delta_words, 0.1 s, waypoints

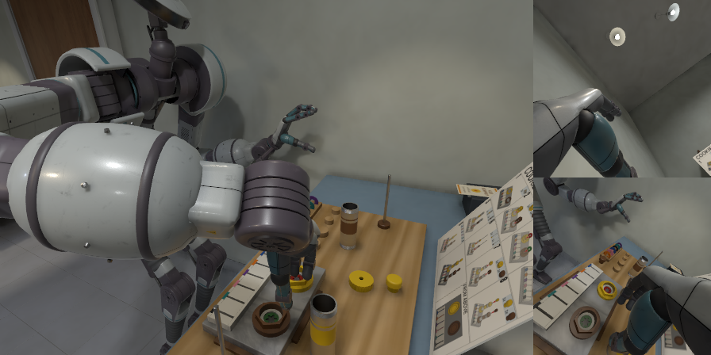R 27 386 412, 0 100 1, 41 -1 91, 55, tips 21 20 153, 33 96 155, 9 96 155. L 144 295 1070, 87 2 -50, 3 100 8, 119, tips 21 14 152, 30 -130 154, 6 -130 154. Base. Camera 543, -2 40 92, 100 5 0

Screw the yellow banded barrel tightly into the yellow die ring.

R right 17 up 14 near 11 tipnear 1 ccw 12 tipleft 1 open 1t500500500i500500500m500500500 L right 1 tipaway 0t500500500i500500500m500500500 B500500500
